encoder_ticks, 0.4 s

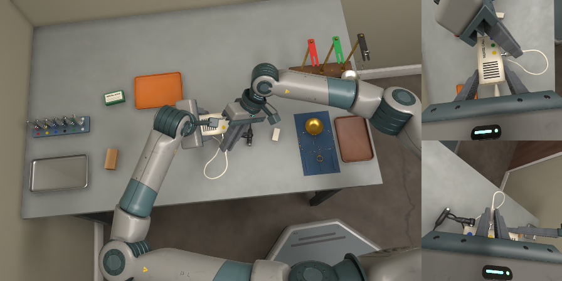R joints 74 -17 -77 57 -81 76 -129, 496 352 131, -39 48 -79, -17 80 57, 12. L joints 44 70 -35 113 -95 83 -58, 562 404 163, 26 -29 -92, -96 1 -27, 64. Torso joints 705. Camera 169 385 1227, 31 1 -95, -16 -99 -6
2886,1853,1174,2698,1132,2911,585,12,2549,2839,1653,3334,972,2997,1393,64,705

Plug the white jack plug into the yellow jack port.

2893,1854,1176,2685,1125,2905,582,0,2559,2831,1646,3321,998,3029,1360,54,705
